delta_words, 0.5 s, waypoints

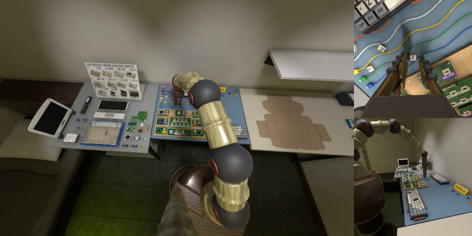R 9 872 572, 0 100 0, 84 0 -54, 26. Base. Camera 915, 0 90 45, 100 0 0

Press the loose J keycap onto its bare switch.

R down 17 tipaway 0 close 15 B500500500
